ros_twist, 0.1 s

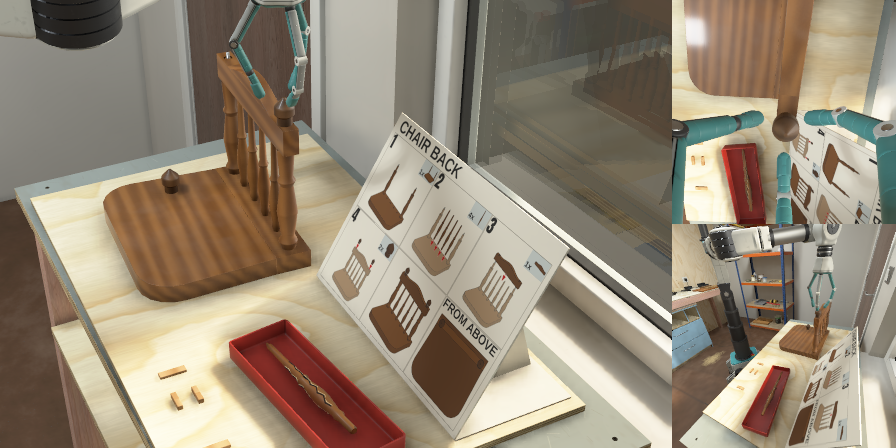R 413 -720 323, -1 1 -100, 26 -96 -1, 48, tips 0 -30 199, 26 15 199, -26 15 199. Base. Camera -964 -1198 1018, 81 23 -54, 27 -96 0

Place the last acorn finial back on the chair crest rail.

twist: {linear: {x: 0.049, y: 0.101, z: 0.084}, angular: {x: 0.02, y: -0.05, z: 1.54}}
gripper: {position: 0.048}
thumb: {thumb_x: 0.000, thumb_y: 0.000, thumb_z: 0.000}
index: {index_x: 0.000, index_y: 0.000, index_z: 0.000}
middle: {middle_x: 0.000, middle_y: 0.000, middle_z: 0.000}
cmd_vel: {linear: {x: 0.000, y: 0.000}, angular: {z: 0.00}}
